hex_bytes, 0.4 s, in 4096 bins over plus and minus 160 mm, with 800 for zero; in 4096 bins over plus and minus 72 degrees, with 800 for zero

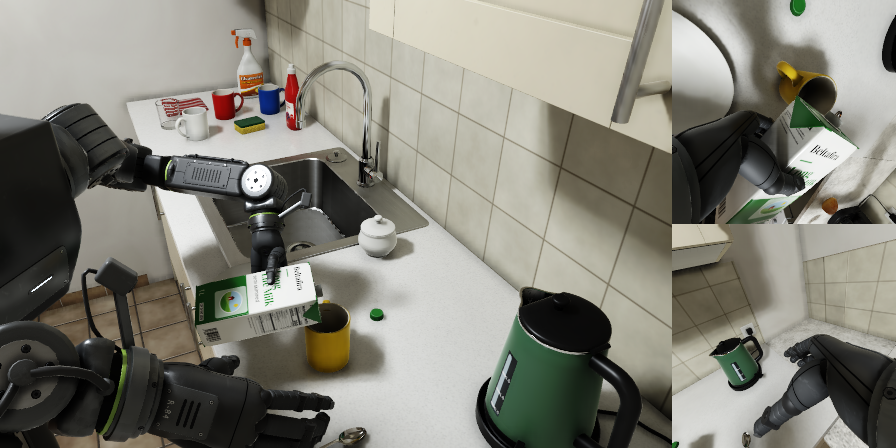R -57 368 324, 38 60 70, 86 4 -50, 81, tips 13 -10 103, 18 89 104, 3 90 105, -11 90 102, -24 88 86. L -107 561 688, 3 11 -99, -9 -99 -12, 53, tips 12 -9 105, 18 -74 105, 4 -75 106, -10 -75 102, -23 -74 91. Camera 706, 0 53 85, 100 1 0

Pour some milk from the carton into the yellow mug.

80080080080080080000080080080080080080080080080080080080080080080080A8237F77F78157A885B800800800800800800800800800800800800800800800
